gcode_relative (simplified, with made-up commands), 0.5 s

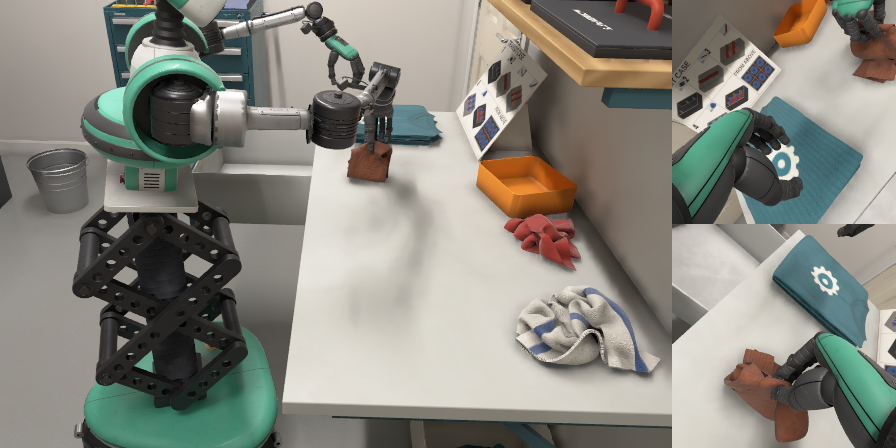R 546 94 897, -7 -17 -98, 27 95 -19, 4, tips 14 35 126, 22 52 126, 4 56 126, -13 48 122, -28 49 109. L 564 404 974, 0 0 -100, -79 61 0, 45, tips 15 -16 124, 21 -77 125, 4 -77 125, -12 -77 121, -28 -80 109. Base. Camera 30 -1280 1520, 25 82 -51, 96 -28 2

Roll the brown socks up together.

T1 G91 G1 X5.4 Y37.7 Z-49.1 A-7.8 B1.8 C6.0 S0.0
T1 M100 (thumb) 6.2 34.5 -24.2
T1 M100 (index) -2.7 -19.2 -12.2
T1 M100 (middle) 1.0 -10.9 -5.5
T2 G91 G1 X0.0 Y0.0 Z0.0 A0.0 B0.0 C0.0 S45.8
